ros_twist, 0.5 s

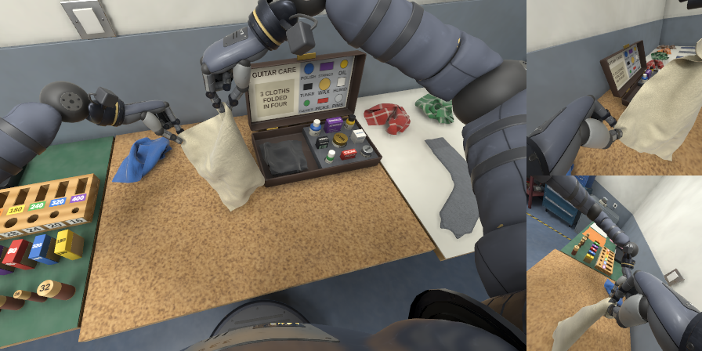R 483 12 346, 1 15 -99, 8 99 15, 0, tips 14 41 123, 17 52 124, 7 45 63, -10 43 56, -22 42 51. L 563 143 202, -21 -46 -86, -85 52 -7, 0, tips 16 -41 125, 17 -53 126, 6 -45 63, -10 -43 56, -22 -42 51. Base. Head -8 55. Camera 122 -10 626, 57 -8 -82, -14 -99 0

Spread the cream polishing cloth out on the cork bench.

right_twist: {linear: {x: 0.026, y: -0.019, z: -0.018}, angular: {x: 0.03, y: -0.01, z: -0.67}}
right_gripper: {position: 0.000}
right_thumb: {thumb_x: 0.000, thumb_y: 0.000, thumb_z: 0.000}
right_index: {index_x: 0.000, index_y: 0.000, index_z: 0.000}
right_middle: {middle_x: 0.000, middle_y: 0.000, middle_z: 0.000}
right_ring: {ring_x: 0.000, ring_y: 0.000, ring_z: 0.000}
right_little: {little_x: 0.000, little_y: 0.000, little_z: 0.000}
left_twist: {linear: {x: -0.008, y: 0.068, z: 0.070}, angular: {x: 0.20, y: -0.20, z: 0.21}}
left_gripper: {position: 0.000}
left_thumb: {thumb_x: 0.000, thumb_y: 0.000, thumb_z: 0.000}
left_index: {index_x: 0.000, index_y: 0.000, index_z: 0.000}
left_middle: {middle_x: 0.000, middle_y: 0.000, middle_z: 0.000}
left_ring: {ring_x: 0.000, ring_y: 0.000, ring_z: 0.000}
left_little: {little_x: 0.000, little_y: 0.000, little_z: 0.000}
cmd_vel: {linear: {x: 0.000, y: 0.000}, angular: {z: 0.000}}
head: {pan: 0.00, tilt: 0.00}
